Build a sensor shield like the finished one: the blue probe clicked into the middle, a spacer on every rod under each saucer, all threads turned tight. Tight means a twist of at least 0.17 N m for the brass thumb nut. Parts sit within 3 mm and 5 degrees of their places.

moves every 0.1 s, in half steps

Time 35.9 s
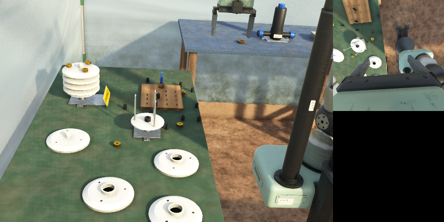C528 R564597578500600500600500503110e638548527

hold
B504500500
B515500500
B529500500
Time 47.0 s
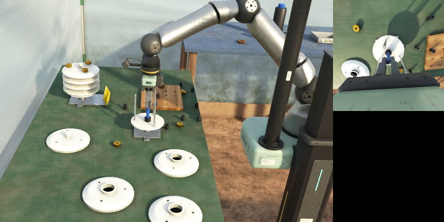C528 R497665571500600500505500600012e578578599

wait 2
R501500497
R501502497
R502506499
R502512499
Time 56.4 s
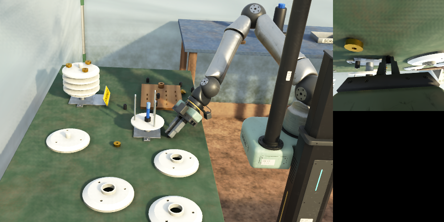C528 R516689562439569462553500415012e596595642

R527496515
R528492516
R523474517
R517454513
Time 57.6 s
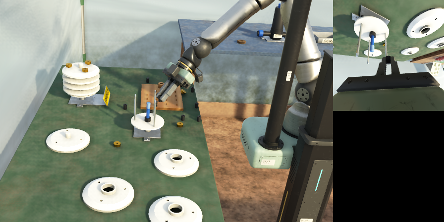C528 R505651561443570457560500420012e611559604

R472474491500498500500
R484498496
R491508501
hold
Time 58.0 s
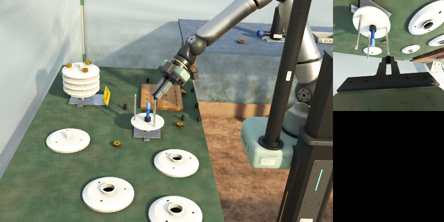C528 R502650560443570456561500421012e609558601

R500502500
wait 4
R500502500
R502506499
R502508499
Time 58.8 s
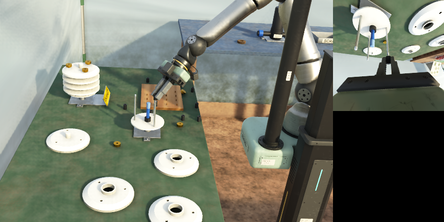C528 R502651560443570456561500421012e608559602

R500510500
R500512500
R500512500
R502510499
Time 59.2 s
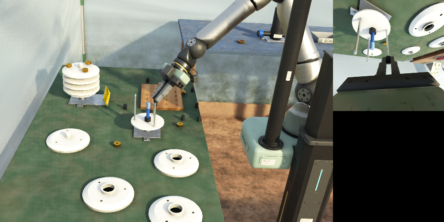C528 R502653560443570456561500421012e607560604

R500508500
R500506500
hold
hold
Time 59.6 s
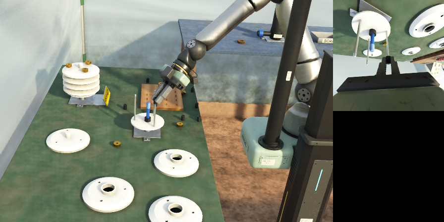C528 R502655560443570457561500421012e606561605

hold
R500524500
R500548500
R500562500
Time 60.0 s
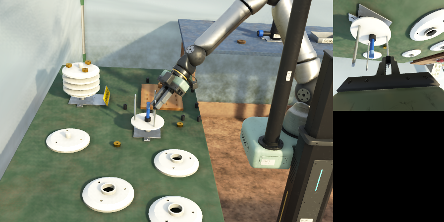C528 R502662560443570456561500421012e603564609

R500564500
R500564500
R500560500
R500546500
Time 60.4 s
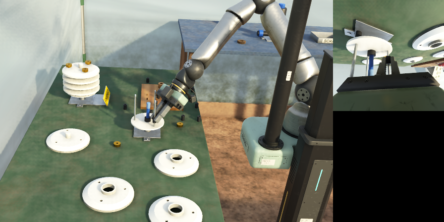C528 R502675560443570456561500421012e596575621

R500534500
R500518500
R500506500
hold
hold
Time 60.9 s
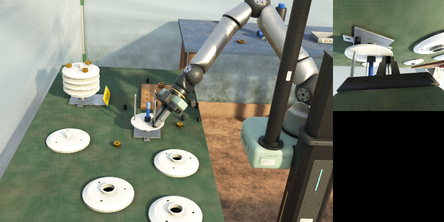C528 R502678560443570457561500421012e593579624

R500500500500498500514
hold
R500500500500500500500
hold
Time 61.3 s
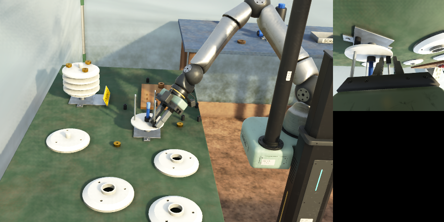C528 R502678560443569456561500421026e593579624

hold
hold
R500478500
R500450500
R500424500
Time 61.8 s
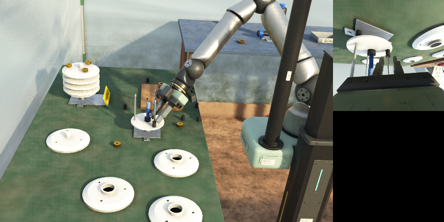C528 R502671560443569456561500421026e596574620

R498406501
R500392504501498497500e560426408
R499392514502492496500
R495422547508480491500
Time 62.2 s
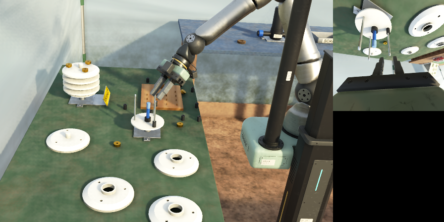C528 R502648563446571455565500424026e608559602

R492460578514466485500
R490498603520456482500
R491526613524452482500
R492546611525452483500
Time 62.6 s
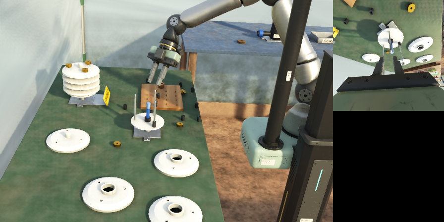C528 R500648583469583453584501445026e601563605

R492560599526452485500
R493580580524458489500
R494596559519466493500
R497598532512480497500
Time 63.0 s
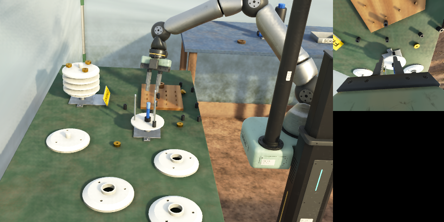C528 R499667602491592463597500476026e588576613

R498590508
R500570500
R500546500
R502522499
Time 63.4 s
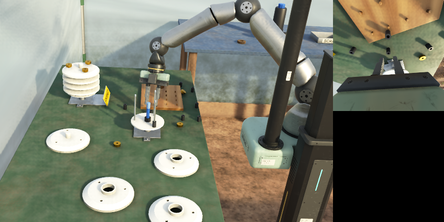C528 R499681602491593464597500477026e582582615

R501508497
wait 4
R500500500
hold
hold
R500512500
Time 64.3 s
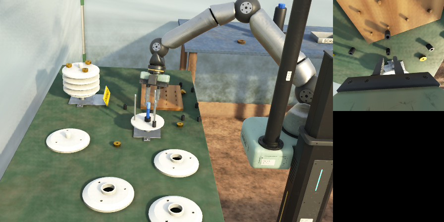C528 R499681602491593464597500477026e582583615

R500524500
R500532500
R500532500
R500526500
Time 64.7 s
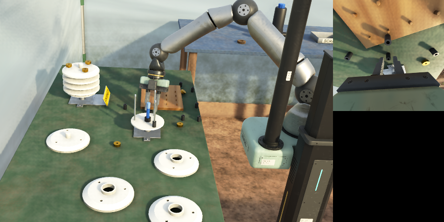C528 R499687602491593464597500477026e580585617

R500520500
hold
hold
hold
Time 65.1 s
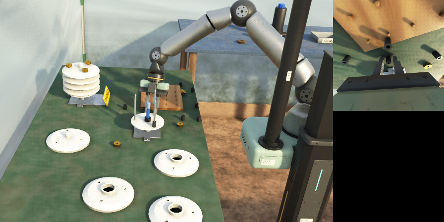C528 R499690602491593464597500477026e580587617

hold
R500500500500500500474
hold
hold
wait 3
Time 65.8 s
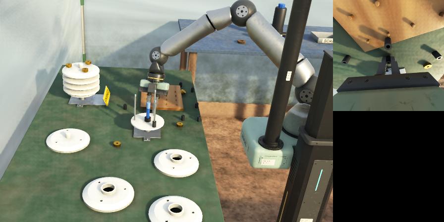C528 R499690602491593464597500477013e580586617

R500482500
R500460500500498500500
R501438495500484500500e515482498
R503424489500468500500
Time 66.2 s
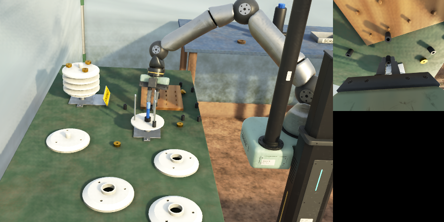C528 R499684602492593463598500479013e582584616

R504418479500452500500
R507420468499440498500
R508424461499434498500
R508428458500432500500
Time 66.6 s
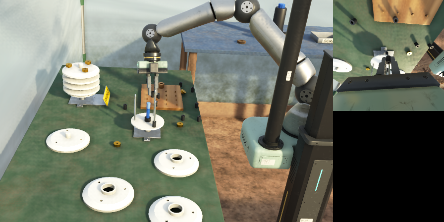C528 R500664595509593463597500524013e581582613

R508430454500432500500
R509434451501436497500
R510446453502446499500
R507462457500460500500
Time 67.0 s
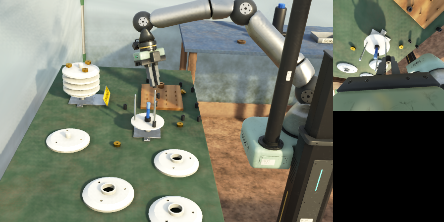C528 R502650585525593472575500566013e577582606

R505490472500476500500
R502514487
R501516497499498498500
R500508500
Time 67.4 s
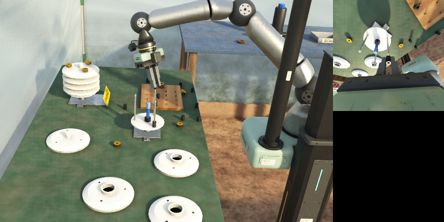C528 R503650581528593475567500574013e576583604

hold
hold
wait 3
R500502500
R500506500
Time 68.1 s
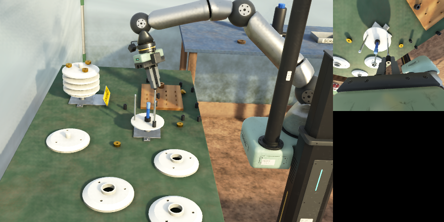C528 R503651581528593475567500574013e575583604

R500510500
R500510500
R500510500
R500512500
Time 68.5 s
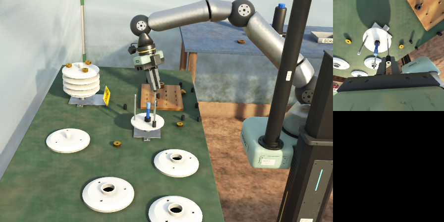C528 R503653581528593475567500574013e575584604

R500512500
R500508500
R500504500
hold
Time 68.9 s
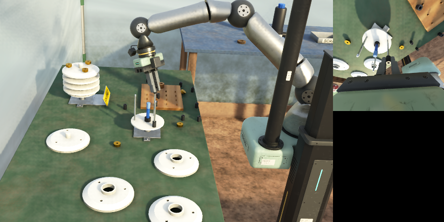C528 R503655581528593475567500574013e575584605

hold
R500524500
R500550500
R498562501
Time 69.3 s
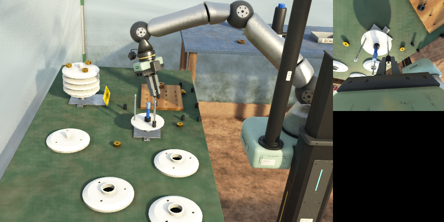C528 R503660581528593475567500574013e574586605

R501564502
R500564500e490522515
R500560500
R498546501
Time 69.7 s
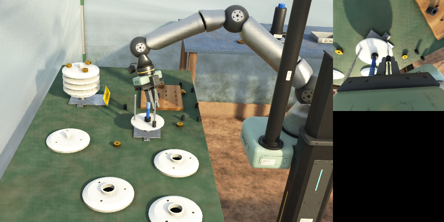C528 R503674581528593475567500574013e571591608

R500534500
R500518500
hold
R500500500
hold
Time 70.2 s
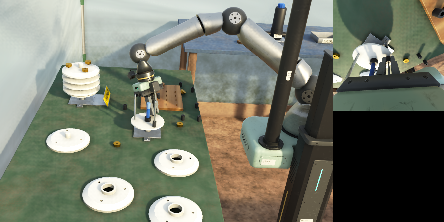C528 R503678581528593475567500574013e570592608

R500500500500500500513
hold
hold
hold
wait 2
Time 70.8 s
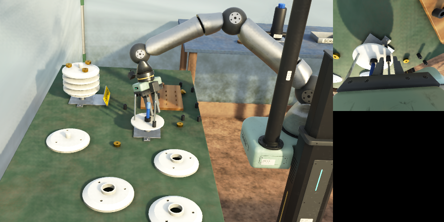C528 R503679581528593475567500574026e570592608

R500480500
R500456500
R500432500
R500416500
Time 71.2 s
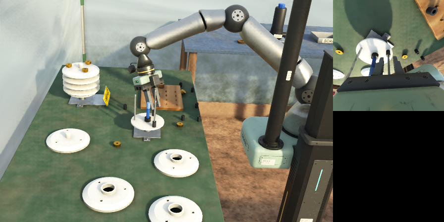C528 R503670581528593475567500574026e572589607

R501400502
R502398503497504499500
R504426514492518493500
R507466528485534486500
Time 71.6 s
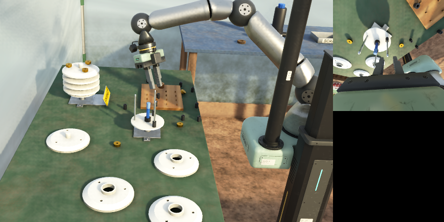C528 R503651582527592473570501572026e576583606

R509510539477548481500
R510540541470554480500
R508554537468558484500
R505556532465560488500e535524577
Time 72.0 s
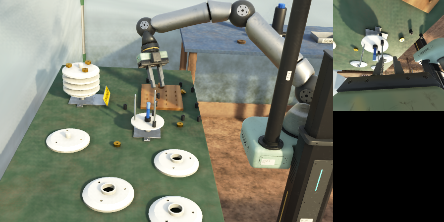C528 R505656591522579443593500537026e579587618

R505558525463560491500
R500562521463560496500
R497568506463560500500
R494572497465558504500
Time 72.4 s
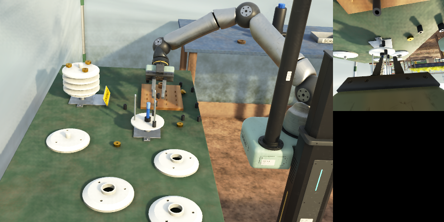C528 R505668595497561421600500497026e589593634

R491572484475544505500
R489568474486526504500
R489554474494512501500
R493536481
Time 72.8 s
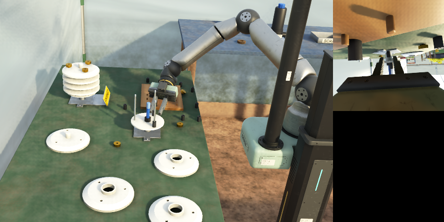C528 R503684590472547416595499469026e591602643

R497518490
hold
hold
R500500500
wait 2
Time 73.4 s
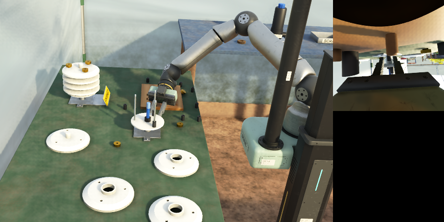C528 R502686589472547416595500468026e590603643

hold
R499500494
R497502488
R494504482
R493504481
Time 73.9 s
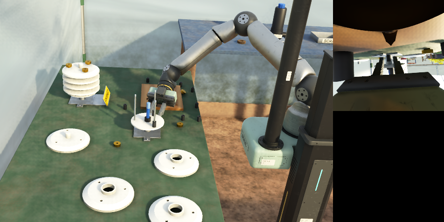C528 R502687587472547416595500468026e589603642

R492504479
R494504478
R493504481
R494502482
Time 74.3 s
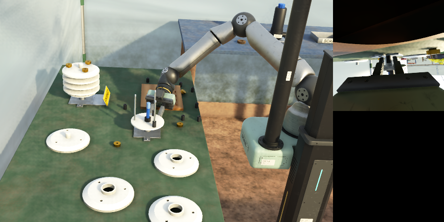C528 R500688582472547416595500469026e587604641

R495502487
R497502490
R499500494
hold
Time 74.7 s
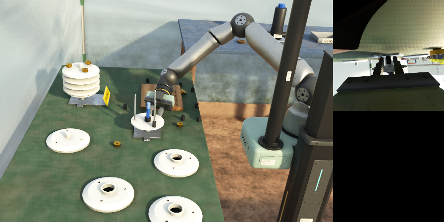C528 R500688580472547416595500468026e586604640

R499500498
hold
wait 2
R500500500498500501474
hold
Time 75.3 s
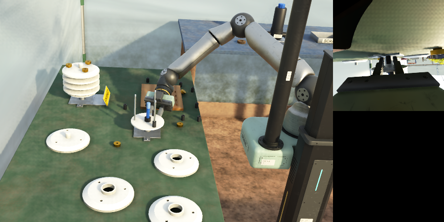C528 R499688580472547416595500468026e586605640

hold
hold
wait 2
R502498508
R506498518
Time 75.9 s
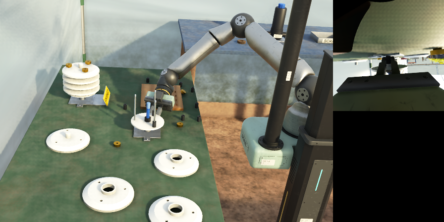C528 R500688580472547416595500468013e586605641

R510496525
R509494527
R511494531
R511492535
